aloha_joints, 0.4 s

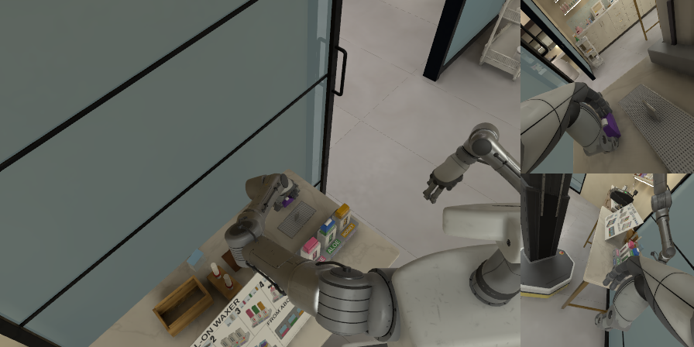R joints 26 37 -23 107 81 -97 -63, 525 -209 211, 2 -3 -100, -36 93 -3, 57, tips 13 14 134, 26 87 136, 7 87 135, -11 43 71. L joints 42 39 -60 59 95 -34 -49, 690 281 17, 2 -2 -100, -60 80 -3, 45, tips 14 -20 134, 25 -81 135, 7 -81 135, -11 -43 67. Torso joints 925. Base. Camera -165 361 1438, 57 1 -82, -10 -99 -8
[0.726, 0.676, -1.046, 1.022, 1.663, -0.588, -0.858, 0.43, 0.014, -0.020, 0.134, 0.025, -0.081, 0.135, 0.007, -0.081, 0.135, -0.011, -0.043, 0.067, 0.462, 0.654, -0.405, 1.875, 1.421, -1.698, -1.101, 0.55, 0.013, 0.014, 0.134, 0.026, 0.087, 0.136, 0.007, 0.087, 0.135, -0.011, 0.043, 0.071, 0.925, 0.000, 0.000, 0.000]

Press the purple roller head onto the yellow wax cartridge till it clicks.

[0.727, 0.681, -1.049, 1.032, 1.658, -0.587, -0.847, 0.29, 0.015, -0.039, 0.130, 0.024, -0.070, 0.133, 0.006, -0.071, 0.132, -0.011, -0.045, 0.062, 0.462, 0.654, -0.405, 1.875, 1.420, -1.698, -1.101, 0.55, 0.012, 0.014, 0.134, 0.026, 0.087, 0.135, 0.007, 0.087, 0.135, -0.011, 0.044, 0.070, 0.925, 0.000, 0.000, 0.000]
